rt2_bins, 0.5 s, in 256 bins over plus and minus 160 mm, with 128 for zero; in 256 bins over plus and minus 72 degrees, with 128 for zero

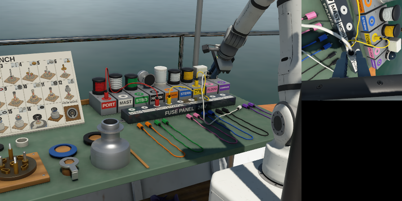R 613 -149 1044, 61 -10 -78, 76 -22 62, 16. Camera -517 771 1429, 82 -46 -34, -48 -88 3

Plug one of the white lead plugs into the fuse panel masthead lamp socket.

0 153 157 121 186 137 93 254
